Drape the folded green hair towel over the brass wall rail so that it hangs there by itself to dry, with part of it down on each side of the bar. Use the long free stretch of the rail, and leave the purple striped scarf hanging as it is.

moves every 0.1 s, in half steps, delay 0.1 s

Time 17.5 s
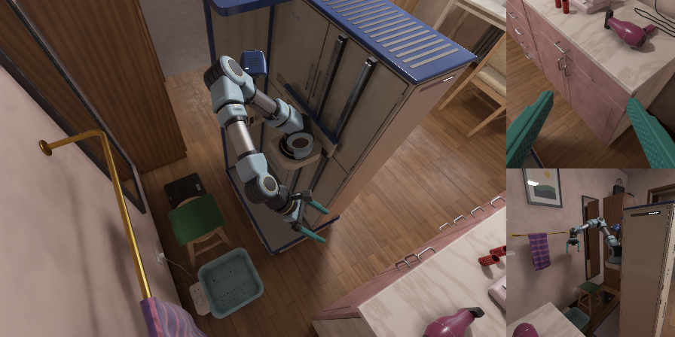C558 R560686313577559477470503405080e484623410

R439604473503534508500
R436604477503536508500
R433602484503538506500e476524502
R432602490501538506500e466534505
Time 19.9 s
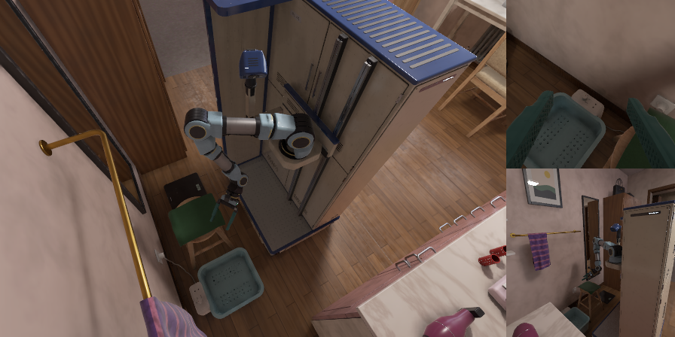C558 R465799358459558430413498550080e455679413

R431560594500542500500e494556513
R434560595500540500500e496556515
R434558595500540500500e498554525
R437554593500538500500
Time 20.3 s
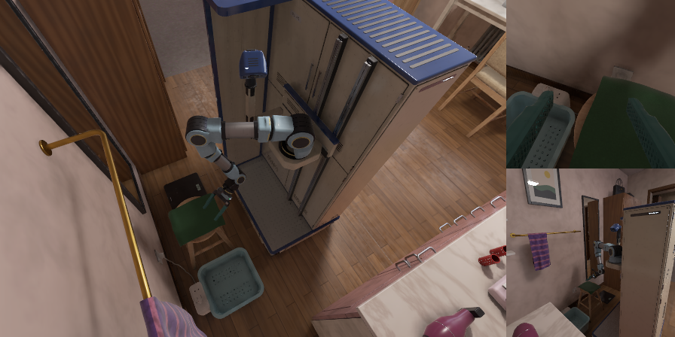C558 R448813380438557447435499576080e453694417

R445548587500534498500e502542512
R460536567500528498500e502530498
R472522543500518500500e502520510
R487510522500510500500
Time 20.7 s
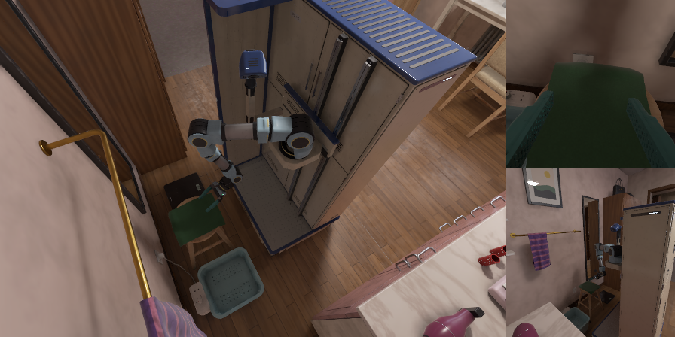C558 R439821394429557459450500587080e453700419

R497502507
hold
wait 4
R500498498
hold
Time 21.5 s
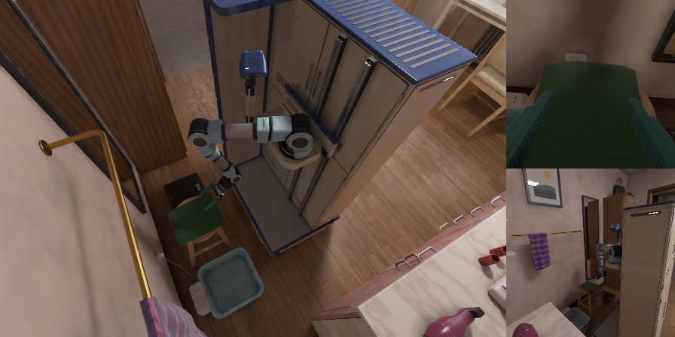C558 R438822396428557461453500588080e454701421

hold
R480512491
R458528480
R441542469
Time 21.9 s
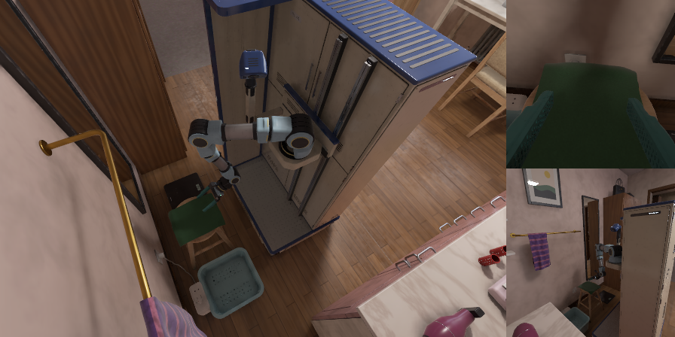C558 R434824394428557461453500588080e454702420

R428550465e504534471
R421554462500498500500
R421554460
R419556462
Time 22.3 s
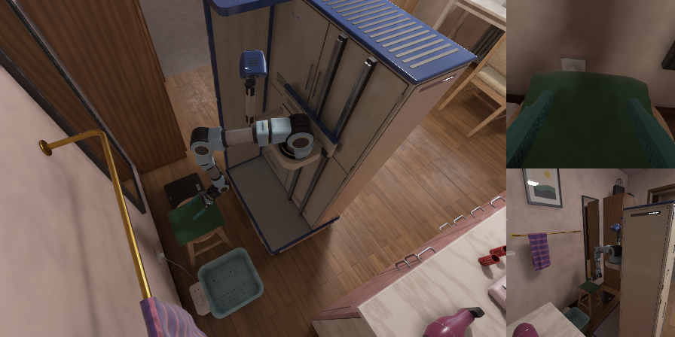C558 R418835386428557460452500588080e454709416

R424556463
R436552467502500500500
R450548477
R465546483
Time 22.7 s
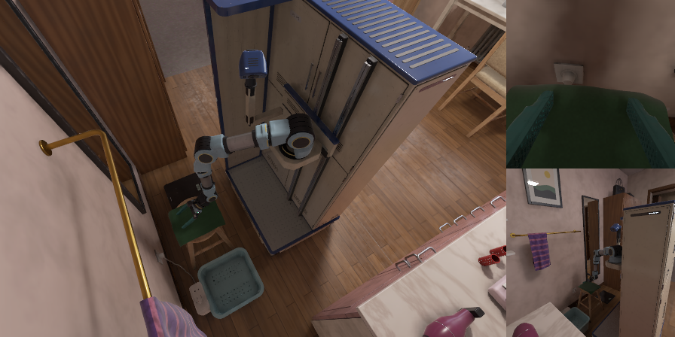C558 R403847378428557460451500587080e457721413

R478546491
R491536495
R498526500
R502514502
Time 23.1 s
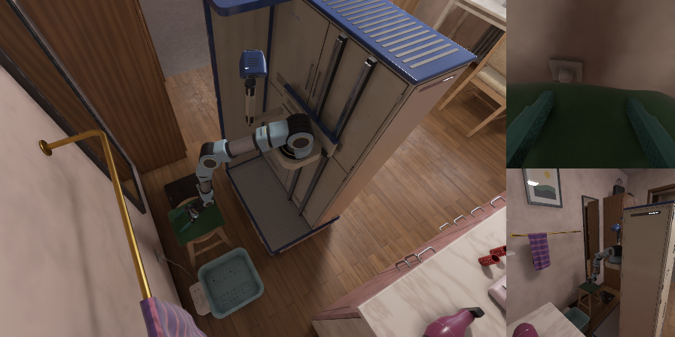C558 R398856376428557460451500587080e461732414

hold
hold
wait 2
R502504502500500498490
R502504500500500498490
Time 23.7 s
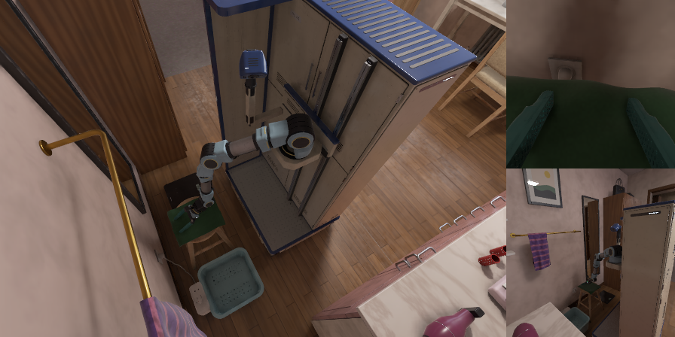C558 R398857376428557460451499587080e461734414

R504504499499500496490
R504504499499500496490
R504504499502500498490
R506504497502500498490
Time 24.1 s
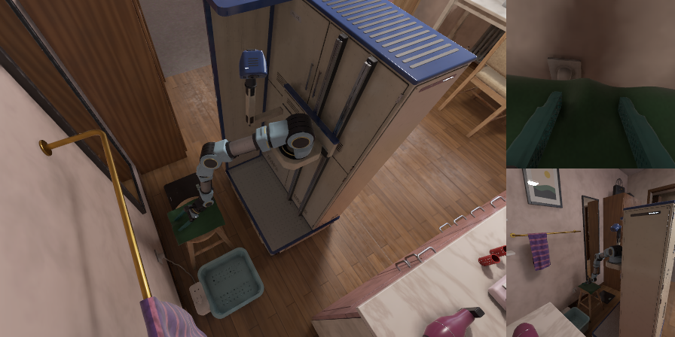C558 R398857376428557460452500588057e461734415

R506504497499500496490
R504504499499500496490
R504504499500498498490
R504504499500498498490
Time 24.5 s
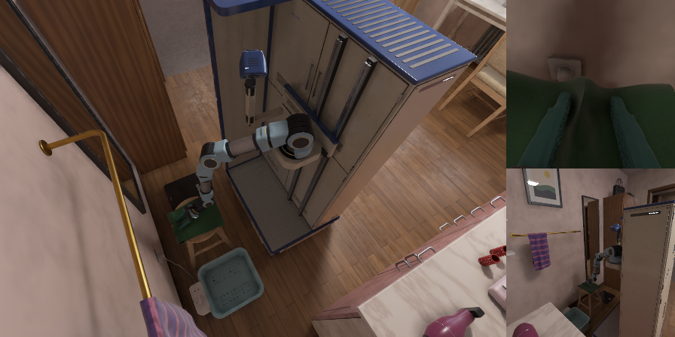C558 R398857376428558461452500588038e461734415

R504504499500500498490
R504504499502500498490
R506504499502500498490
R504504499500500498490
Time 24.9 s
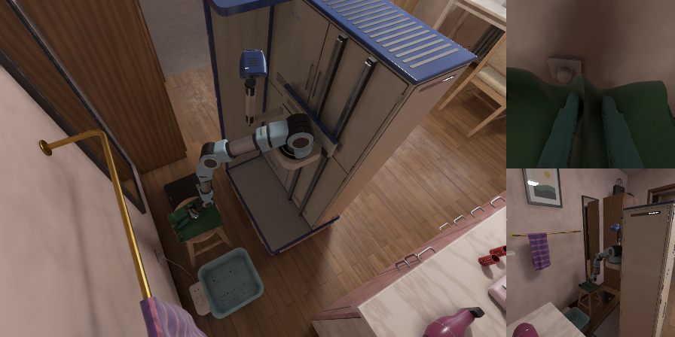C558 R398857376429558461451500587020e461733415

R504504499500500498491
R502504502502500498492
R502504502502500498495
hold
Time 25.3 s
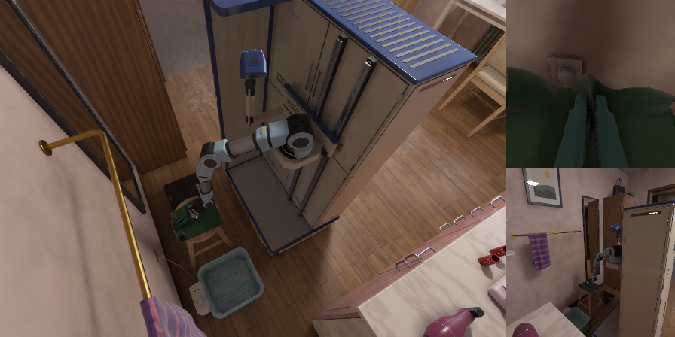C558 R398857376429558461452500588006e461733415

R504504499
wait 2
R504500499502498498490
R504488499e501486504
R504472499500500498500e501472504
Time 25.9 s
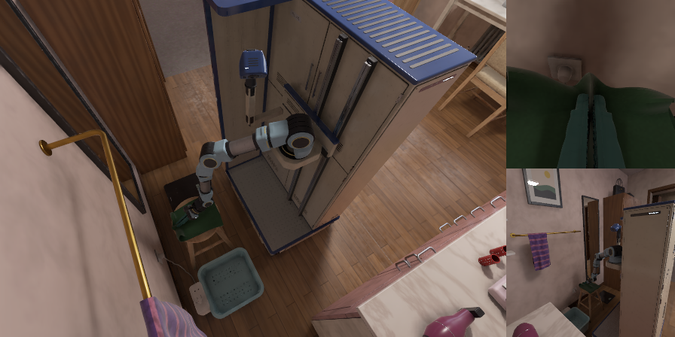C558 R398857376429559461451500587005e461733415

R500456500e498458502
R500450500e496450503
R500450502e496450501
R500456502e498458500
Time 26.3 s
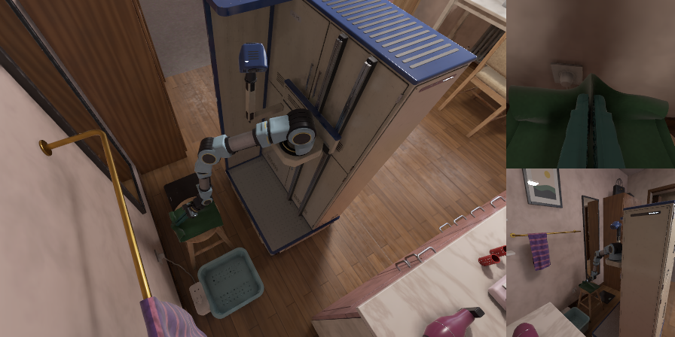C558 R398847376430559461452500588005e460721415

R502462500e502464500
R500460500e502462500
R500458500e500460500
R500460500e500462500
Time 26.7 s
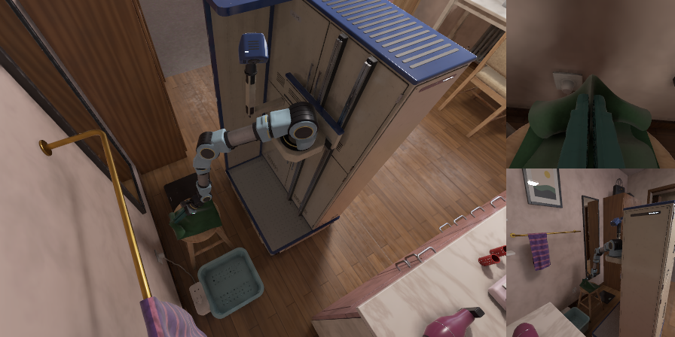C558 R398839376430559461452500588005e460715415

R500470500e504472497
R502484500e506488497
hold
hold
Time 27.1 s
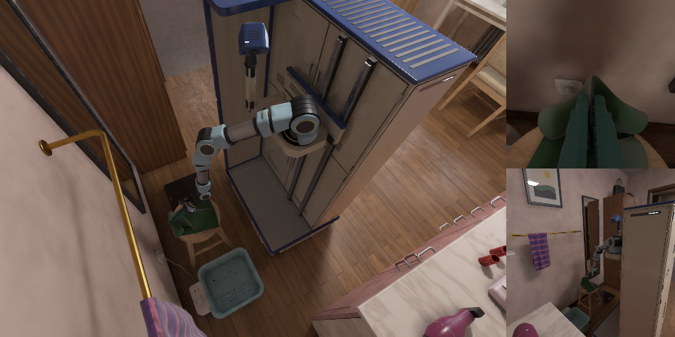C558 R398833376430559461452500588005e461709415

hold
hold
R500498502
hold
R502494498
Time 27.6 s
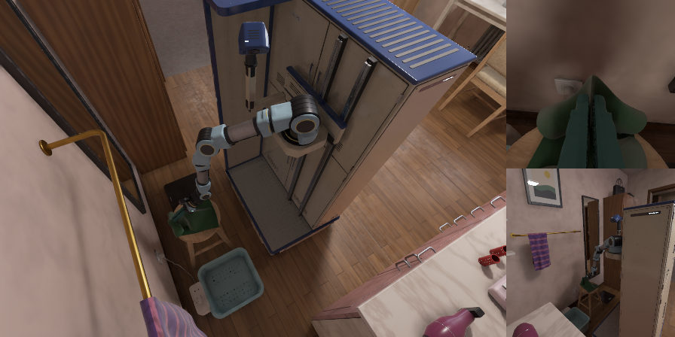C558 R398833376430559461452500588005e461709415

R505474491
R509448482
R512424476502500500500
R517410469e475408480
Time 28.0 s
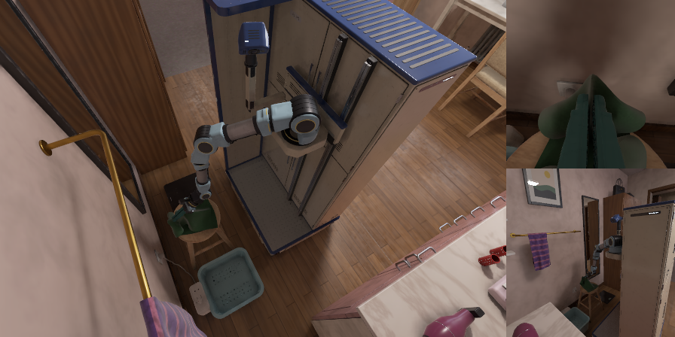C558 R400826373430559461452500588005e457699414

R519400467e479400471
R521398466502502500500e486400472
R523396466e492396475
R525398466500502500500
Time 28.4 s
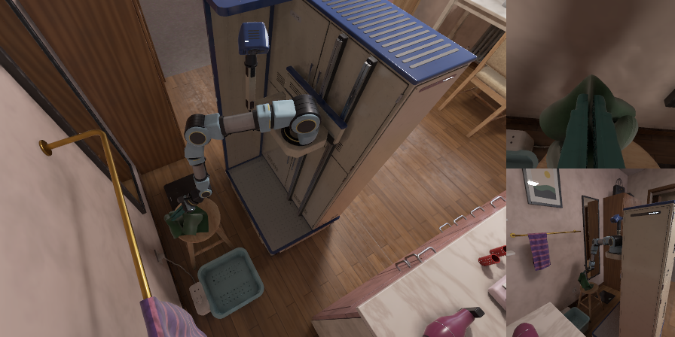C558 R404807367429560463453499588005e454682410

R523396468500504500500e501406496
R523396468e505408505
R524396470502502500500e511406494
R526394470502504500500e518402483
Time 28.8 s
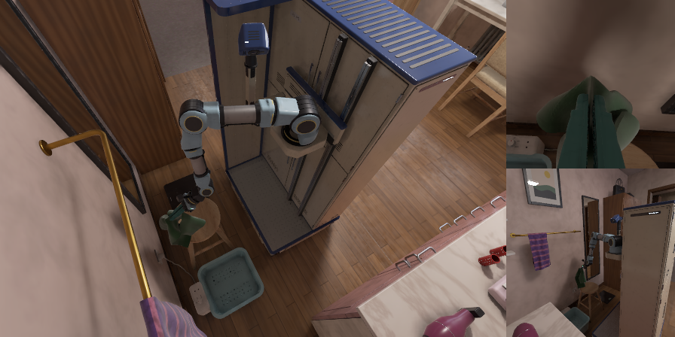C558 R410782360429560465455499589005e455655407

R528398469e525404476
R528398471500504502500e532402469
R528398473500506502500e531412491
R528396471502506502500e533416505
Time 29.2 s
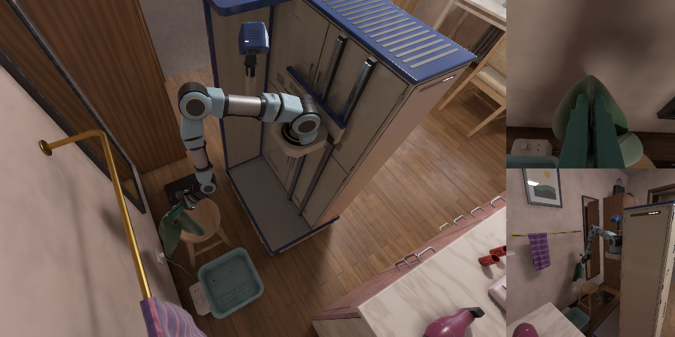C558 R416760353427560467458499591005e461634404

R526396474e542410496
R528398473500504502500
R529396475500506502500
R529396477502506502500
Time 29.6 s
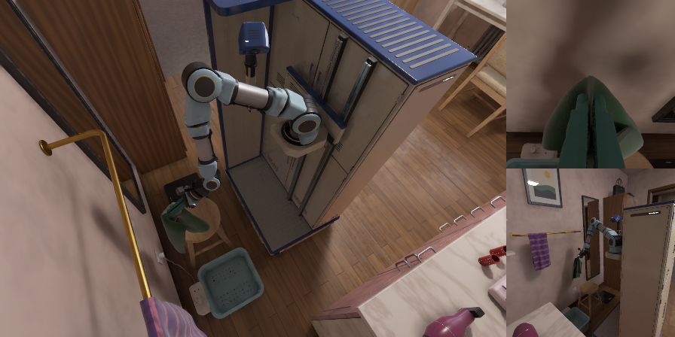C558 R422740348426560469460498592005e469619403

R529396477502506502500
R529396477502506500500
R527394480500506502500
R527396480500504502500
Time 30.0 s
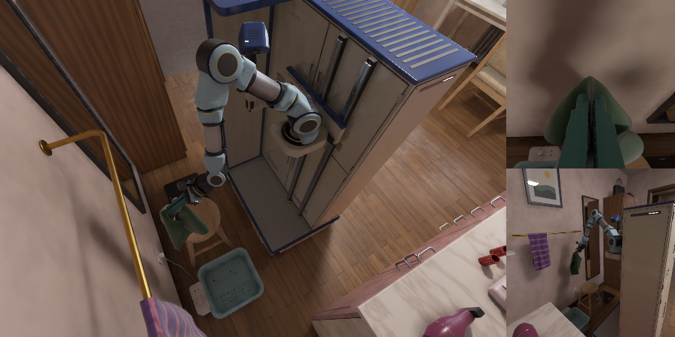C558 R429714342424559473465497594004e490595400

R527396480502504502500
R528394482502506502500
R524394484
R522394484500504502500
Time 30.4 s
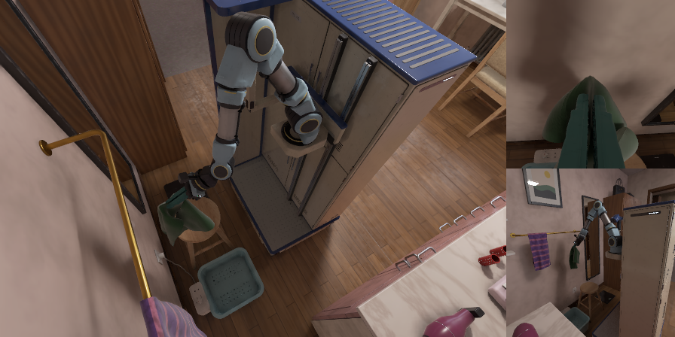C558 R435691337423558476468496595004e512581401

R522394484
R522394486500502502500
R520392487500502502500
R518394487500504502500
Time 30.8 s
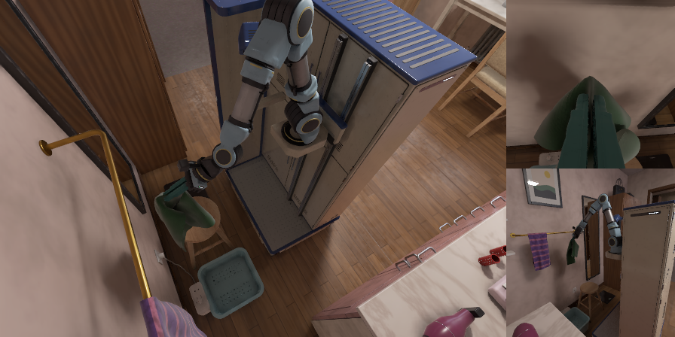C558 R439671334422557476469497595004e527574404

R515392490500502502500
R515392492
R513392492500500502500
R511392490
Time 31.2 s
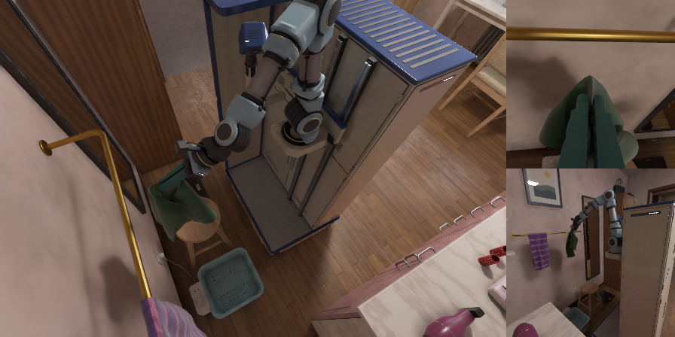C558 R443647331421556476469497595004e543571409

R509392491500498502500
R507390491498496502500
R505390493498496500500
R501390496498496500500
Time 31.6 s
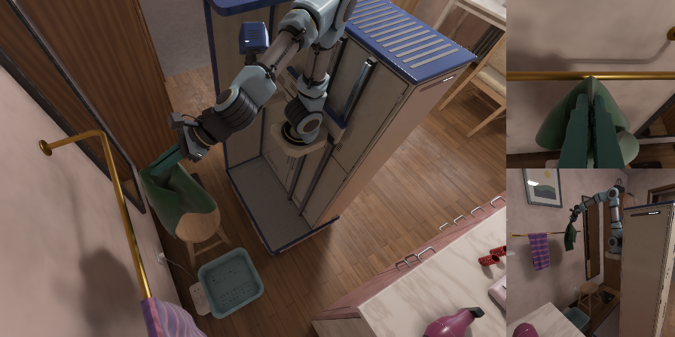C558 R445623329420555474467497594004e552570413

R499390496498494502500
R497390494498492502500
R495390495498492500500
R493392497498492500500
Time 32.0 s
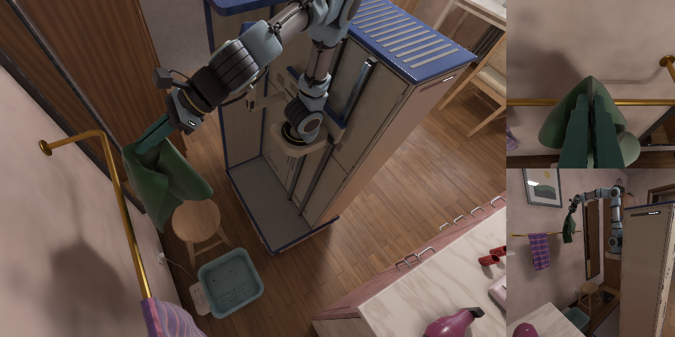C558 R445598328421554470463498593004e554570414

R494400499498492502500
R492412499498492502500
R492430499498494500500
R496452499498494500500
